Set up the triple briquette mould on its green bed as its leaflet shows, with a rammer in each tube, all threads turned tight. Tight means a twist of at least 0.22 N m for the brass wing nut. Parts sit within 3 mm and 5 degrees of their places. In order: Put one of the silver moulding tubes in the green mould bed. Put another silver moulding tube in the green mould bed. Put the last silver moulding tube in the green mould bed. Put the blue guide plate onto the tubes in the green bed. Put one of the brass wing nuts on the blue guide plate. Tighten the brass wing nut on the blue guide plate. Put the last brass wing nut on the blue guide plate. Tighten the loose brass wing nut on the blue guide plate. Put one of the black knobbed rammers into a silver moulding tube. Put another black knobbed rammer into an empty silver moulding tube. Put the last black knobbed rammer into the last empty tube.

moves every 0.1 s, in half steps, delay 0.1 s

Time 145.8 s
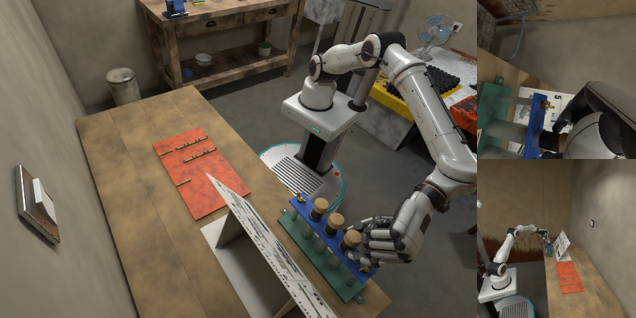C547 R577652322426565517478500403022t521537677i521597679m509562593r486558583l469557575e612584444

Rm500500504l501499503
Rm500500503r500500503l500500502
Rm500500503r500500503l500500502
Rm500500503r500500503l500500502
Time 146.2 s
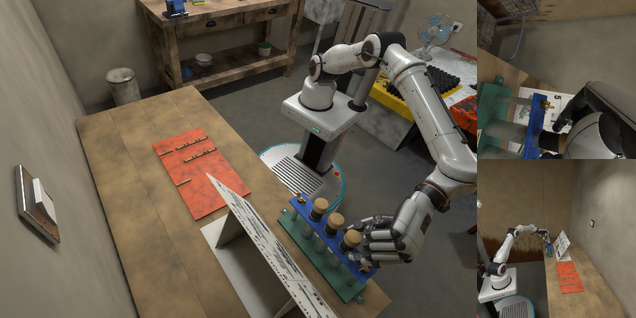C547 R577652322426565517478500403023t521536677i522598679m509562600r486557590l469556581e612584444

R511486500t500495500i500504499m500500503r500500503l501500502
R528466497t500494500i500505499m500500503
R539446495m500500503l501499502
R539430495
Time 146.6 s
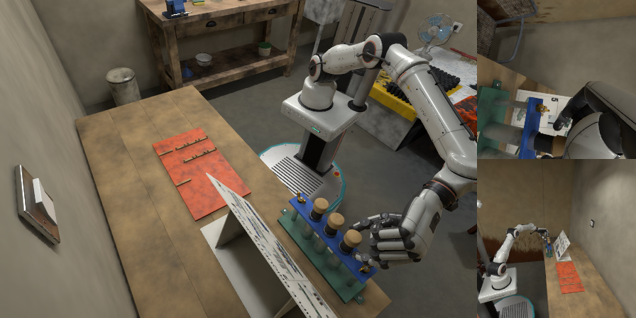C547 R581648321426565517478500403030t521531677i522602678m509562604r486557594l470556583e613584444

R533420495
R523416497
R516420498
R513432499
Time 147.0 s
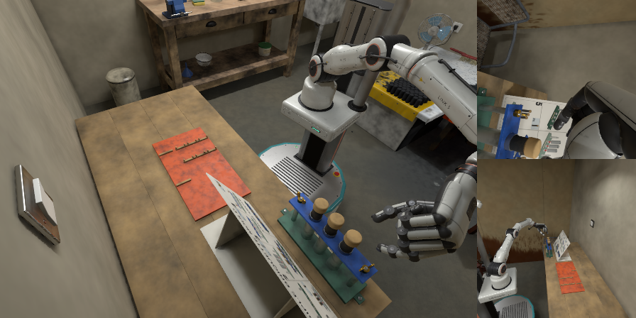C547 R587631319426565517478499403031t521530677i522603678m509562606r486557594l470555585e616586443

R510454502
R503478503
hold
hold
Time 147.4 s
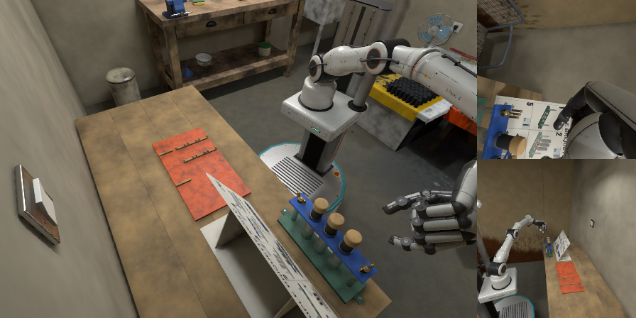C547 R589622319426565517478500403032t521530677i522603678m509562606r486557594l470555585e617588442

hold
hold
hold
hold
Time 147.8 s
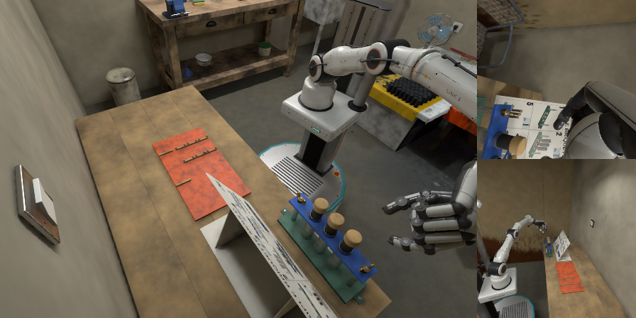C547 R589623319426565517478500403032t521530677i522603678m509562606r486557594l470555585e617589442

hold
hold
hold
hold
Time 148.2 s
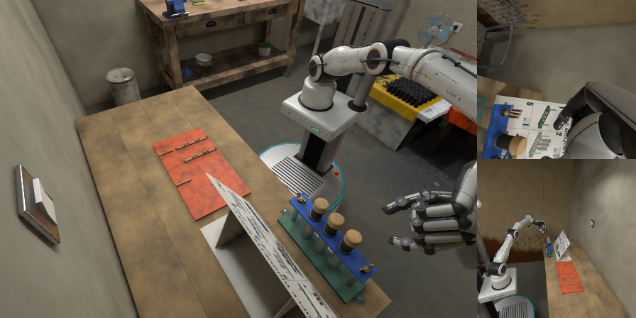C547 R589623319426565517478500403032t521530677i522603678m509562606r486557594l470555585e617589442

done
